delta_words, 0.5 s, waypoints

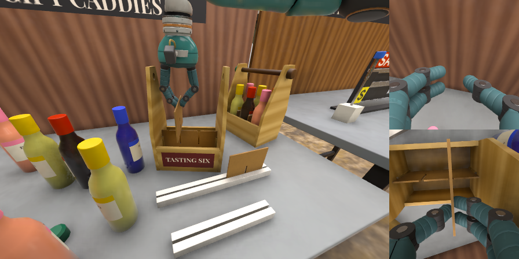R -43 103 351, -5 99 9, -100 -5 4, 0, tips 0 -9 145, 12 5 146, -12 5 146. L -448 -49 323, -42 41 81, 88 0 47, 22, tips 0 20 145, 12 -19 147, -12 -19 146. Base. Head -22 29. Camera 283, 0 48 88, 100 0 0

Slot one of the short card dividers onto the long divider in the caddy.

R down 12 near 1 tipaway 0t500518490i500485493m500485493 L close 1t500500500i500499500m500500500
